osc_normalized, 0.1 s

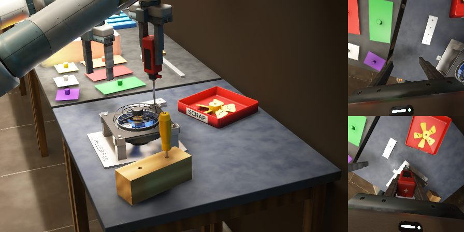R 612 78 229, 0 0 -100, 50 -87 0, 42. L 496 301 127, 0 -1 -100, 45 -89 1, 92. Base. Camera 135 -1433 777, 30 85 -42, 94 -35 -3

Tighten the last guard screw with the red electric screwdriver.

[-0.003, -0.004, 0.031, 0.004, 0.003, 0.005, 0.51, 0.000, 0.000, 0.000, 0.000, 0.000, 0.000, -0.44, 0.000, 0.000, 0.000]
